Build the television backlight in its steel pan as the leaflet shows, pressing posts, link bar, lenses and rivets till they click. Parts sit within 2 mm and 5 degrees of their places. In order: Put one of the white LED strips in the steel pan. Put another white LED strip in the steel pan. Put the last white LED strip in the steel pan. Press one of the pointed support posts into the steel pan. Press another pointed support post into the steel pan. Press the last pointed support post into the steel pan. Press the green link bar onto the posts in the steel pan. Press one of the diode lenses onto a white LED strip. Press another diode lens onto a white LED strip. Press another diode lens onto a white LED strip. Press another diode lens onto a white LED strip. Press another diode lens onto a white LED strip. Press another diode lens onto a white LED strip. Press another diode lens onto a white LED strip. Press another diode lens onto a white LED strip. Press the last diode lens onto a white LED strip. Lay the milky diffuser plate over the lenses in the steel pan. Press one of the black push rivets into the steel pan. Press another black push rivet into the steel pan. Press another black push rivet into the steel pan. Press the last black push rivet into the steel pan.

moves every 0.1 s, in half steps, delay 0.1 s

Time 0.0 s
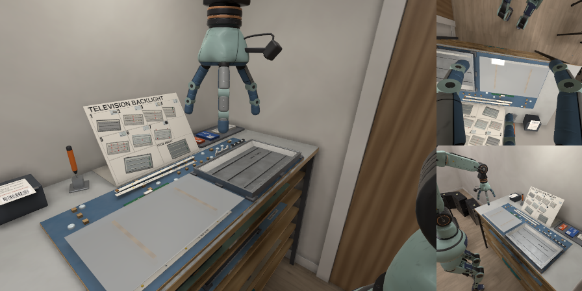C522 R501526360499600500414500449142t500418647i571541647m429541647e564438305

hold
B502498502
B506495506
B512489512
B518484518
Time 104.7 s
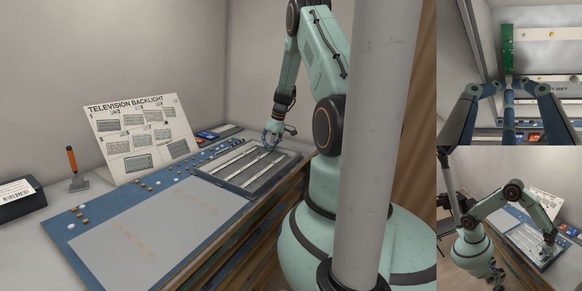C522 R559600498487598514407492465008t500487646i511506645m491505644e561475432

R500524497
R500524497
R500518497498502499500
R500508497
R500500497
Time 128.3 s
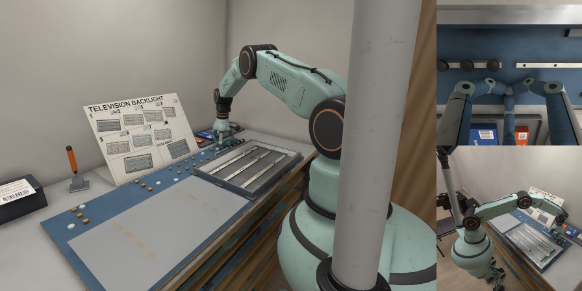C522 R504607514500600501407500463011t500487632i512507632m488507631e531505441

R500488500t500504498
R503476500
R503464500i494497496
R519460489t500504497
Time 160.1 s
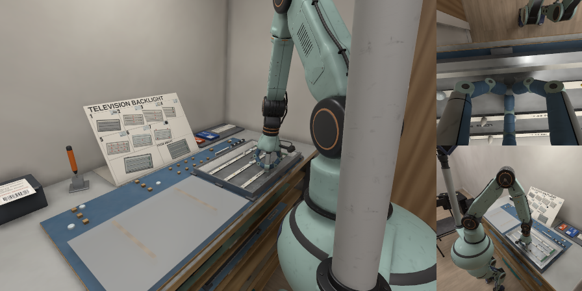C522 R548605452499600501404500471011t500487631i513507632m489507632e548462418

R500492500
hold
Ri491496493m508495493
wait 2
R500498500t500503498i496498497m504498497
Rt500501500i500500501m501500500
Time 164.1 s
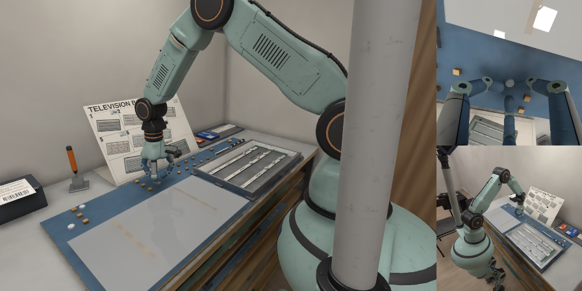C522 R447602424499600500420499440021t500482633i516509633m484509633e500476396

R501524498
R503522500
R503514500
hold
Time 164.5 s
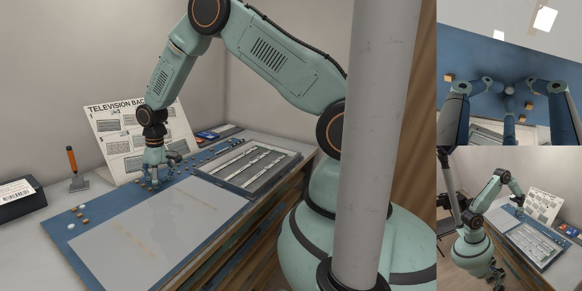C522 R447607423499600500420499440021t500482633i516509633m484509633e498478397

hold
Rt500505500i496498500m504497500
hold
Rt500505500i496498500m504497500
Rt500501499i498499499m502499499
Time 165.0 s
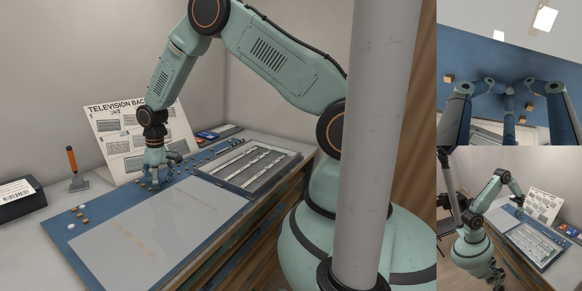C522 R447607423499600500420499440014t500486633i513508633m487507633e498479397

Rt500502498i495498497m505498497
hold
Rt500503498i496497497
Ri495497497m505498497
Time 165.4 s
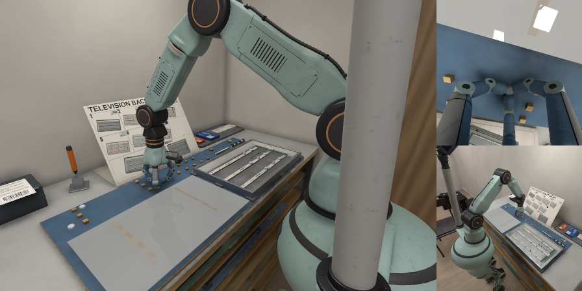C522 R447607423499600500420499440011t500487632i512507632m488506632e498479397

Rt500503499m505497497
Rt500504498i494497496m506497496
R500496500i493496496m507496496
R500490500t500505497i492496495m507496495
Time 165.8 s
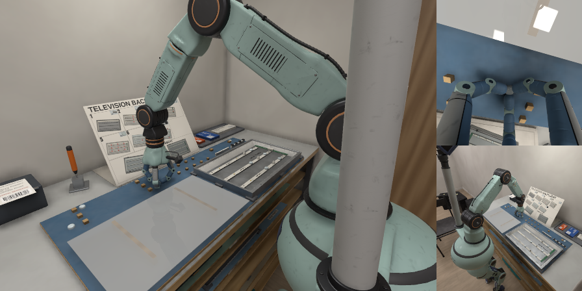C522 R447607423499600500420499440011t500487632i512507632m488506632e498478397

R500480500i491495494m508495494
R500470500
R512464507500498500500
R535460517500494500500
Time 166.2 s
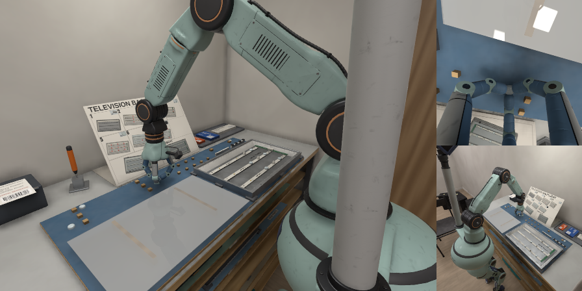C522 R447602424499600501420499440011t500487632i512507632m488506632e500476396

R556470528500490500500
R578486540500486500500
R588498543500484497500
R590500544501484498500
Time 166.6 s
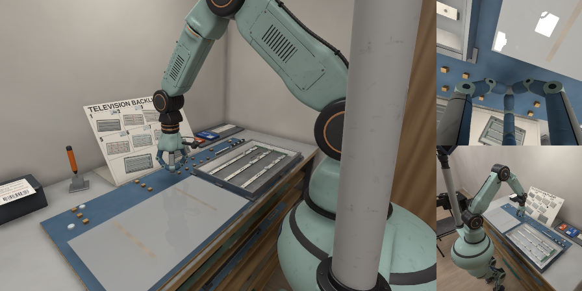C522 R464597432499600500427499432011t500487632i512507632m488506632e510468399

R590500544500482500500
R590500544500482500500
R587500545501484498500
R590500544501484498500
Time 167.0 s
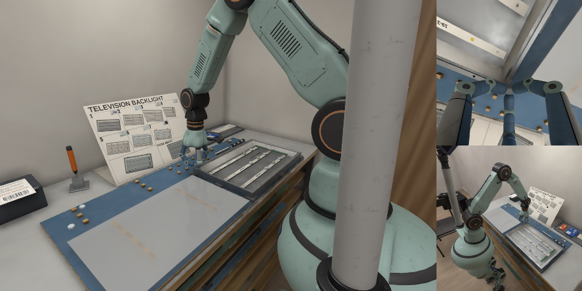C522 R481597440498600501435499424011t500487632i512507632m488506632e517465403

R585500541501484498500
R571500535500486497500
R550504526500490497500
R529514515500494500500
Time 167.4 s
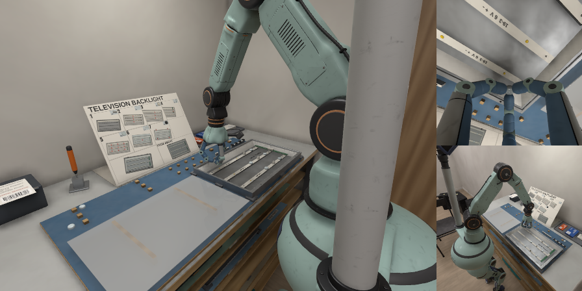C522 R498597449499600500444500417011t500487632i512507632m488506632e525463407

R514514505
R504508501501500498500
hold
hold
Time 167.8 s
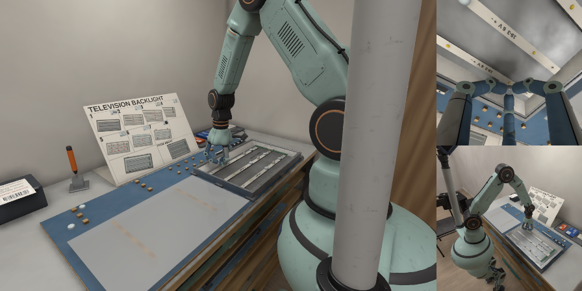C522 R501599450499600501445500416011t500487632i512507632m488506632e526464410

hold
hold
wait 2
R500508500
R499516502
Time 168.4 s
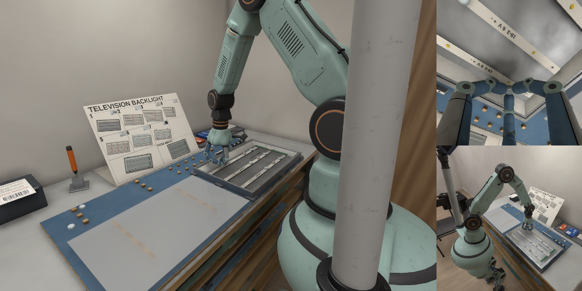C522 R501600450500600501445501416011t500487632i512507632m488506632e526464410

R499518502
R500516503
R502514501
R500512500
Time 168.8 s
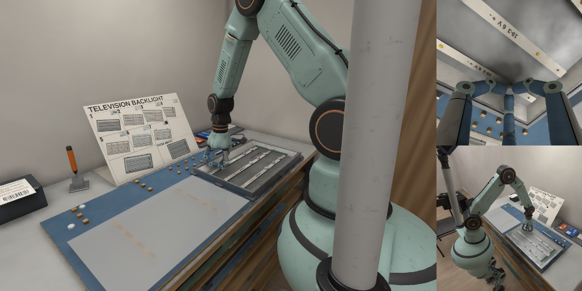C522 R501603451500600501445501416011t500487632i512507632m488506632e525466412

R500512500
R500512500
R500514500
R500518500
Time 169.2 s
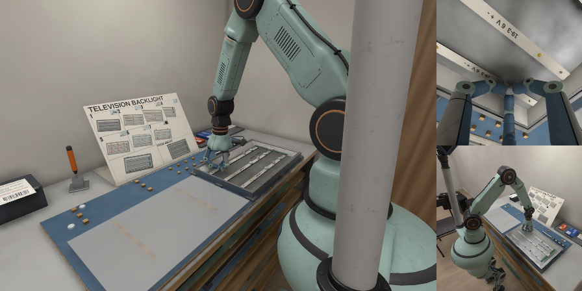C522 R501605451499600501445501416011t500487632i512507632m488506632e524467413

R500516500
hold
R500508500
R500500500
R502496501
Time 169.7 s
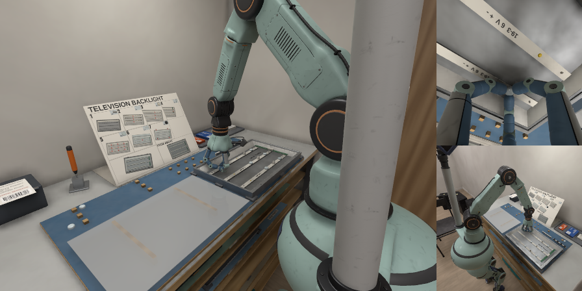C522 R501605451499600501445501416011t500487631i512507631m488506631e524467413

R502492501
R500492500
hold
hold
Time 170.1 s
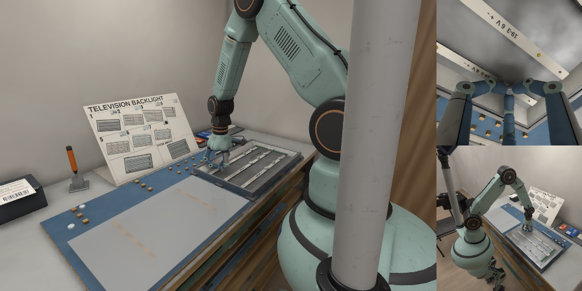C522 R501604451500600501445501416011t500487632i512507633m488506632e524467412

R500498500t500503498i495497497m505498497
Rt500500499i499500500m500500499
Rt500498500i502501500m498501500
R500498500t500495500i504502500m496502500
R500486500
R497472498m497502500
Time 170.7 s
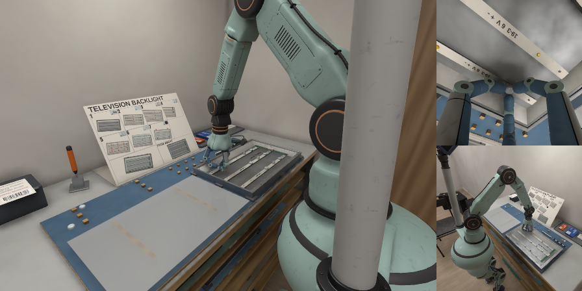C522 R501604451500600501445501416016t500484632i514508633m486507632e524467412

R477466484
R454470472498498499500
R432482460498496499500
R416494452497496500500
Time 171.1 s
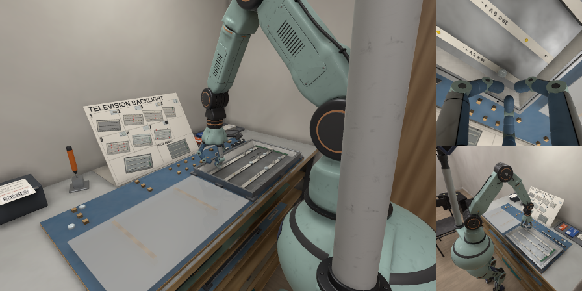C522 R492597445500600501446501416021t500482632i516509633m484509632e522463406

R410500446497496500500
R412502447498496499500
R412500447498494499500
R409500447
